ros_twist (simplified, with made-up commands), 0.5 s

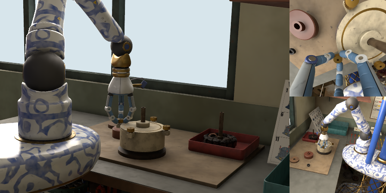R 409 159 117, 0 0 -100, -61 -80 0, 22, tips 0 -19 146, 18 3 146, -13 15 146. Base. Camera -407 -1039 473, 60 78 -19, 80 -60 3

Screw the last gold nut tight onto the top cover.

twist: {linear: {x: 0.001, y: 0.013, z: 0.041}, angular: {x: 0.00, y: 0.00, z: 0.26}}
gripper: {position: 0.043}
thumb: {thumb_x: 0.000, thumb_y: -0.019, thumb_z: 0.000}
index: {index_x: 0.020, index_y: 0.021, index_z: 0.000}
middle: {middle_x: -0.023, middle_y: 0.003, middle_z: 0.000}
cmd_vel: {linear: {x: 0.000, y: 0.000}, angular: {z: 0.000}}
